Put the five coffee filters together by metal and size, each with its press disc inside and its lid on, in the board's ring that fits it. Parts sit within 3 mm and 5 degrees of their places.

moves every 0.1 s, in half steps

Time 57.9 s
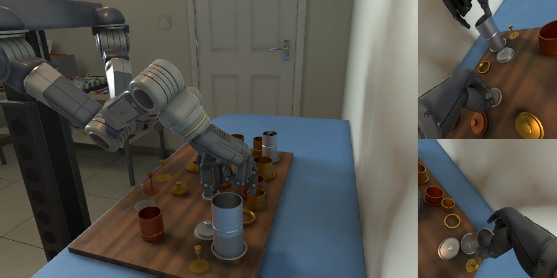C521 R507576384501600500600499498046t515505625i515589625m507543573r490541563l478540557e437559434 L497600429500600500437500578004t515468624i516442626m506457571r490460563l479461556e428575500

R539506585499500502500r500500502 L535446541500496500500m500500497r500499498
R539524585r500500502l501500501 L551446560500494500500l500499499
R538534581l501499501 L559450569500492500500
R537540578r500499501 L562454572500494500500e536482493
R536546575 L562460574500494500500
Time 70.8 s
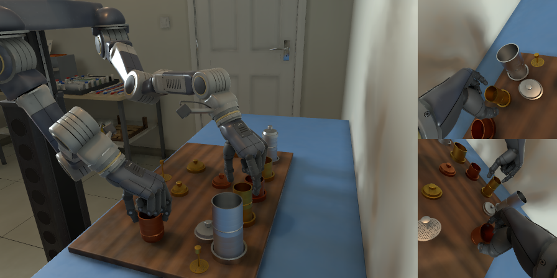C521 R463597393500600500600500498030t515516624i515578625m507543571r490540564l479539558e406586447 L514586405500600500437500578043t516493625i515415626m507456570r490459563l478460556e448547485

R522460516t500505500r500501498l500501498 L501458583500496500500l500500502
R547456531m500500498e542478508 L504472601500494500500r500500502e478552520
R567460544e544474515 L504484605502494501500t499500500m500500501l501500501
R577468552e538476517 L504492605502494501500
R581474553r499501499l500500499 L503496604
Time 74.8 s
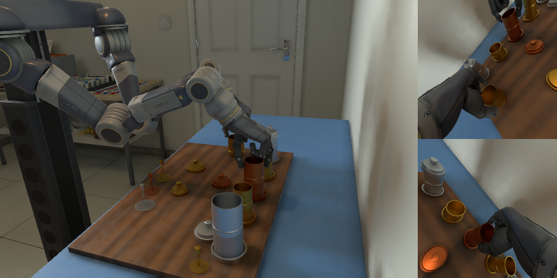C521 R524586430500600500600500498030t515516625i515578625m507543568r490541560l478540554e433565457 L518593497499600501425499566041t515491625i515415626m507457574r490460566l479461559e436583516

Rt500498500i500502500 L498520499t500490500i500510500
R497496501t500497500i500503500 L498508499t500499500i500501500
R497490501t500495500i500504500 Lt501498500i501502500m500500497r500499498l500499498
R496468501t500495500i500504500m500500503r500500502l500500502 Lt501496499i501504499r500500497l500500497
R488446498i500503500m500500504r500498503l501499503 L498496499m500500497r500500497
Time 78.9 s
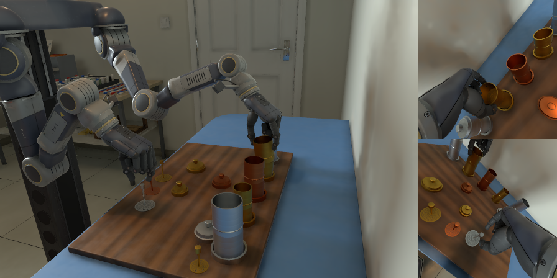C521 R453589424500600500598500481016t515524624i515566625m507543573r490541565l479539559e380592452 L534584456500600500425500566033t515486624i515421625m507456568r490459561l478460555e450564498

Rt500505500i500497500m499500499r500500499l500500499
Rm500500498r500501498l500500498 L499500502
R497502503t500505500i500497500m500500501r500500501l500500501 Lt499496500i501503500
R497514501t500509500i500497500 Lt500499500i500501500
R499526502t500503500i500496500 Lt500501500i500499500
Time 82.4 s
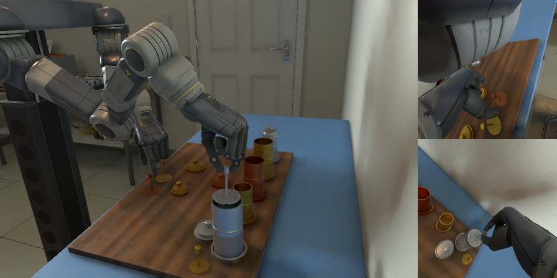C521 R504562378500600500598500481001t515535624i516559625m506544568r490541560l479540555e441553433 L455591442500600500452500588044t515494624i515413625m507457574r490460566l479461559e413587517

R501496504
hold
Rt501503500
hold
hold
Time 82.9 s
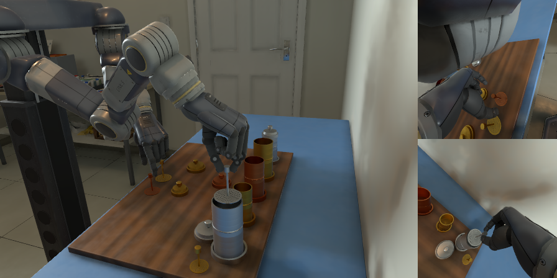C521 R504562379500600500598500481001t515535624i516558625m506544568r490541560l479540555e441552433 L455591442500600500452500588044t515494624i515413625m507457574r490460566l479461559e413587517

R497502501t501505499i500496499 Lt500492500i501509500
R498508499 Lt500489500i501513500
R500512500 Lt500489500i500513500
R499516502 Lt500491500i500512500
R497536503 Lt500491500i500504500
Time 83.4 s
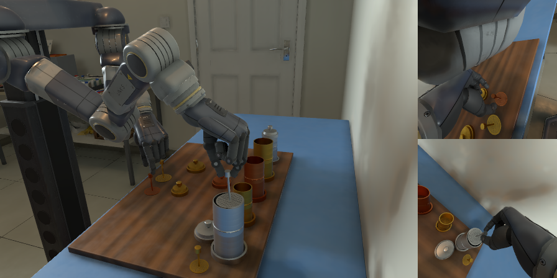C521 R505565378500600500598500481001t516535625i516558625m506543568r490541560l479540555e440554433 L455591442500600500452500588024t515481625i515429625m507457574r490460566l479461559e413587517

R497558503 Lt500492500i500504500
R497560503e477536500 Lt500499499i500504499r500500499
R497546503e478530497 Lt500498500i500502500r499500500
R497530501 Lt500497500i500502500r500500499
R497518501 Lt500495500i500502500m500500498r500500498l500500498
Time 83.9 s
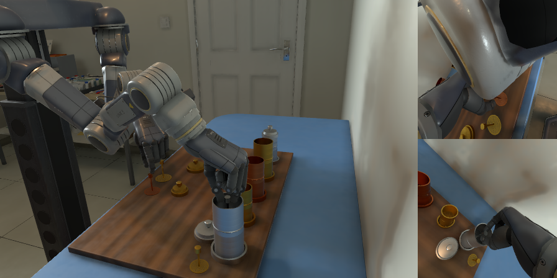C521 R504578378500600500598500481001t516535625i516559625m506543568r490541560l479540555e435562434 L455591442500600500452500588015t515475624i515433625m507457574r490460566l479461559e413587517

Lt500499500i500501500m500500501r500500501l501500500
R499500504t499504499i501495499 Li500499500r500500501l500500501
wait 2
Rt500503499i500496499
R499498502t500501500i500499500
Rt500499500i500501500
R497496501t500498500i500502500
Rt500497500i499503500
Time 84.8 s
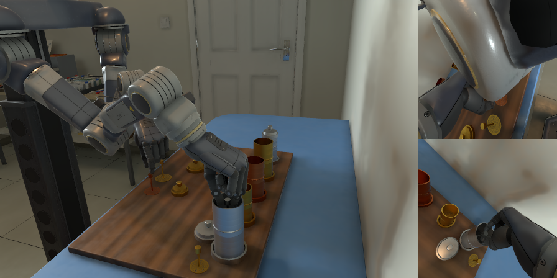C521 R504579378500600500598500481003t515534625i516560626m506543568r490541560l479540555e435562434 L455591442500600500452500588013t515473624i515433625m507457575r490460566l479461560e413587517

R499490502t500496500i499505500
R497472501t500494500i499506500m500500502r500500502l500500502
R493456496l500499503
R477446480500498500500m500501503r500500502
R460448463500494500500m500500502r500500502l501499502
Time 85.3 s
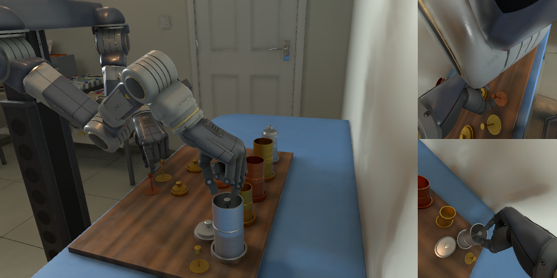C521 R502571376500600500598500481012t515527625i515566626m506544570r490541562l478539557e437559431 L455591442500600500452500588013t515473624i515433625m507457575r490460566l479461560e413587517

R447466450500492500500m500500502r500500502l500500502
R441488444500492500500m500500502r500500502l500500502
R440508441500494500500m500500502r500500502
R444522447500494500500m500500502
R460538463r500499501
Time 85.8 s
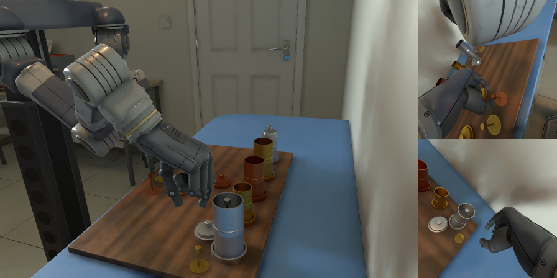C521 R487570361500600500599500488013t515527625i515567626m507543574r490541565l478539560e434557420 L455591442500600500452500588013t515473624i515433625m507457575r490460566l479461560e413587517

R477546482500498500500e489516496
R491530495500498500500
hold
hold
hold
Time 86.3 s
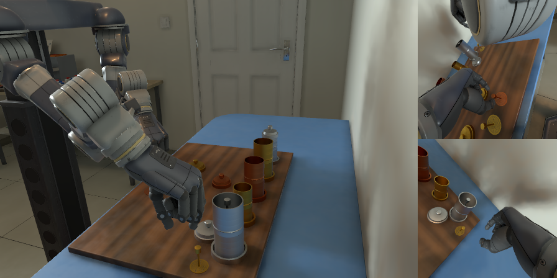C521 R484576358500600500599500489013t515527625i515567626m507543574r490540566l478539560e432560420 L455591442500600500452500588013t515473624i515433625m507457575r490460566l479461560e413587517

L499516502t500496500i500503500
L499530502t500495500i501510500e490504516
L499526502t500495500e491504514
L499516502t500496500i500504500
Lt500496500i500502500
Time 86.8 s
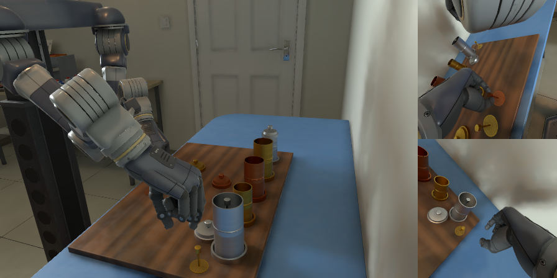C521 R484576358500600500599500489013t515527625i515567626m507543574r490540566l478539560e432560420 L455597442500600500452500588003t515467624i516441625m507457575r490460566l479461560e411588520

Li499500500
Lt500497499i500504499m500500498r500500499l500500499
L499496502m500500497r500500497l501500497
L508478501t500496499i501506499m500500497
L523456500500498500500i501505499m500500497r500500497l501500497
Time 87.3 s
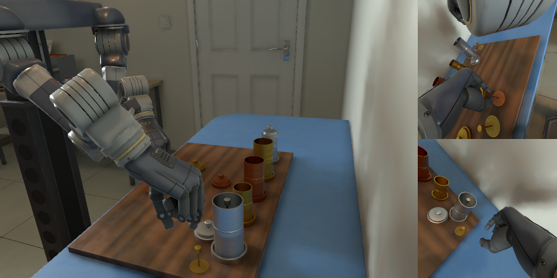C521 R484576358500600500599500489013t515527625i515567626m507543574r490540566l478539560e432560420 L456595441500600500452500588002t515466624i516443625m507457572r490460564l479461557e412588519

L551446494500496500500m500500497
L573446489500494500500t501495499m500500497r500499498l500499498
L587448487500494500500
L591452487500494500500
R499498504 L591458487500492500500
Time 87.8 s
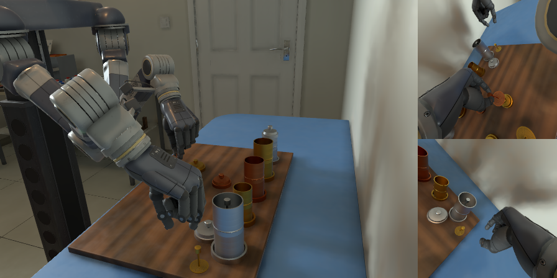C521 R484576358500600500599500489013t515527625i515567626m507543574r490540566l478539560e432560420 L479580438499600501447499585001t515466625i516443626m507456568r490459561l479460555e421578502

L591460487498492499500
R501494509500506500500 L593460487498492499500e551448456
R504492514500514500500 L593462487499494497500
R507504522500522500500 L593464487499494497500
R509520529500528500500 L595466488498492499500
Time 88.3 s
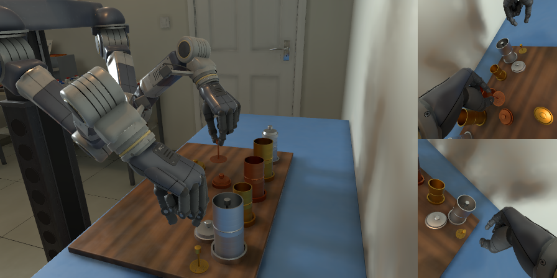C521 R485576360500600500598500480013t515527625i515567626m507543574r490540566l478539560e432562424 L502571434500600500442499581001t515466625i516443626m507456568r490459561l479460555e437563491

R512532532500532500500 L596470486498492499500
R511536529497532501500 L591478487501492498500
R509542529499530502500 L569496490
R510546527500528500500 L542512493499496497500
R506546519500520500500 L518512498
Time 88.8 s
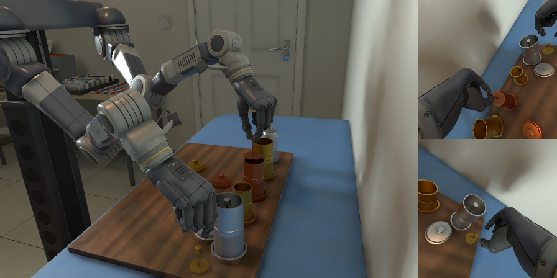C521 R489589368500600500587500451013t515527625i515567626m507543574r490540566l478539560e428570436 L524568430500600501437499578001t515466625i516443626m507456568r490459561l479460555e451550489

R502540511500510500500
R500524506 L495500502498500499500
hold
hold
L499498502
hold
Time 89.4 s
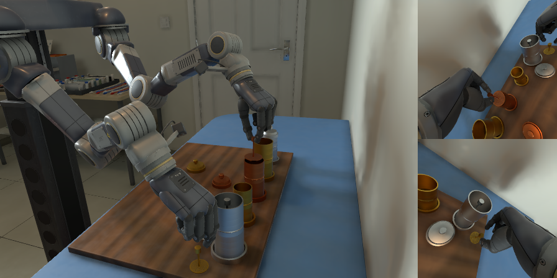C521 R490593369500600500586500448013t515527625i515567626m507543574r490540566l478539560e426573438 L524568430500600500437500578001t515466625i516443626m507456568r490459561l479460555e451551489

hold
L499502502
L502506501
L501510503
L499514502
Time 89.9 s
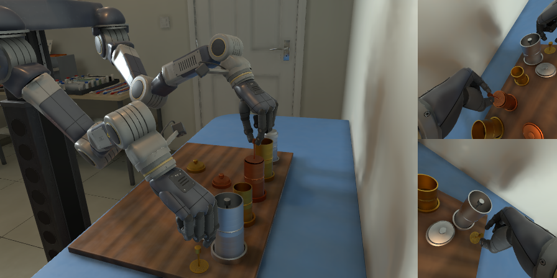C521 R489593369500600500586500449013t515527625i515567626m507543574r490540566l478539560e426573438 L525570430500600500437500578001t515466625i516443626m507456568r490459561l479460555e451551489

L497534503
L497552503
L499550504
L499538504
L499526504
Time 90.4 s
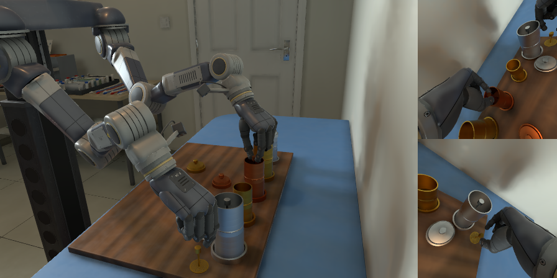C521 R490593369500600500586500449013t515527625i515567626m507543574r490540566l478539560e426573438 L524582430500600500437500578001t515466625i516443626m507456568r490459561l479460555e449556492

L499516502
hold
L497500503
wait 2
Lt501496499i500503499
L499498502t500499500i500501500
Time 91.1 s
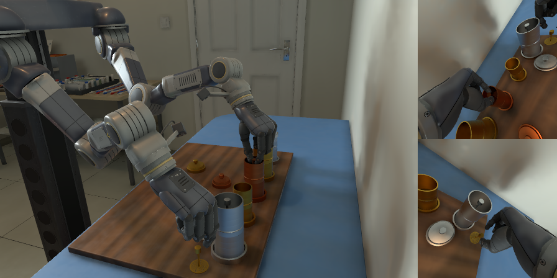C521 R489593369500600500586500449013t515527625i515567626m507543574r490540566l478539560e426573438 L524583430500600500437500578001t515466625i516443626m507456568r490459561l479460555e449557492

Lt500501500i500499500
L499496504t500502500i500498500
Lt500503500i500497500
L497490503t500503500i499497500e498492493
L492470506t500501500i499496500m500500502r500500502l500500502
